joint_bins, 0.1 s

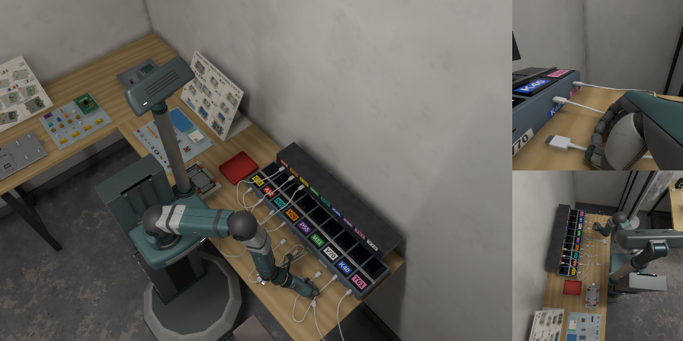R joints -36 65 108 -49 54, 516 382 -1, 8 67 -74, 100 -7 5, 0, tips 18 38 105, 19 55 107, 7 44 74. Torso joints 711. Base. Camera 860 -144 1703, -46 34 -82, 63 78 -3

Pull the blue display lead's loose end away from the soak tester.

128 128 128 128 128 0 128 128 128 128 128 128 128 128 128 128 128 128 128
